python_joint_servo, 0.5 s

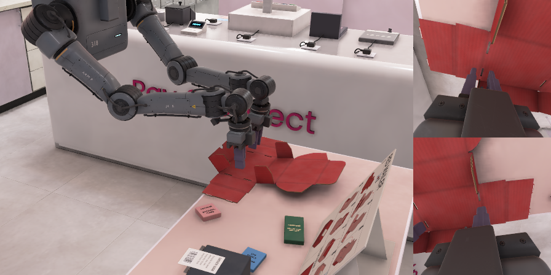R joints 42 -9 -13 58 12 -98 3, 646 -101 55, 5 0 -100, 3 -100 0, 0. L joints 43 -10 -13 54 12 -103 5, 620 91 42, -9 0 -100, 2 -100 0, 28. Torso joints 464. Base. Camera 1163 -1378 795, -40 81 -43, 89 45 1
right.servo_j([0.733, -0.159, -0.232, 1.007, 0.205, -1.706, 0.046])
right.gripper.move(0.000)
left.servo_j([0.747, -0.183, -0.226, 0.938, 0.216, -1.791, 0.093])
left.gripper.move(0.028)
torso.move(0.464)
base.move(0.000, 0.000, 0.000)

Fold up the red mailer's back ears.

right.servo_j([0.734, -0.160, -0.231, 1.006, 0.205, -1.705, 0.046])
left.servo_j([0.706, -0.163, -0.260, 1.013, 0.228, -1.681, 0.107])
